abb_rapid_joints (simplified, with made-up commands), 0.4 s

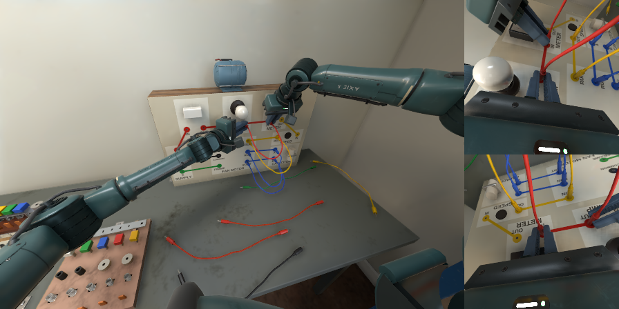R joints 119 50 -112 89 -94 63 -139, 607 -296 271, 58 0 -81, 0 100 0, 10. L joints 70 5 -74 73 11 -11 146, 609 -190 261, 59 -81 1, 1 -1 -100, 10. Torso joints 331. Base. Head -14 35. Camera 105 -21 497, 80 -20 -57, -24 -97 0
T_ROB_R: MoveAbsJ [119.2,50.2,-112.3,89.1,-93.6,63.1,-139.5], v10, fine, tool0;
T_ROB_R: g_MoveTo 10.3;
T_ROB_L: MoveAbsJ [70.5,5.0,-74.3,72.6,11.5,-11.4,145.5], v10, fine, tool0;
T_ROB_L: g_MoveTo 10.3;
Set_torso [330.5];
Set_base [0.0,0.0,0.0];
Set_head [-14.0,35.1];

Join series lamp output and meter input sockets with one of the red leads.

T_ROB_R: MoveAbsJ [120.2,51.8,-112.0,91.8,-94.6,63.1,-138.5], v30, fine, tool0;
T_ROB_R: g_MoveTo 0.5;
T_ROB_L: MoveAbsJ [69.7,5.5,-73.4,75.3,6.8,-14.4,149.3], v30, fine, tool0;
T_ROB_L: g_MoveTo 0.2;
Set_base [1.4,-0.2,0.1];
Set_head [-14.1,35.0];
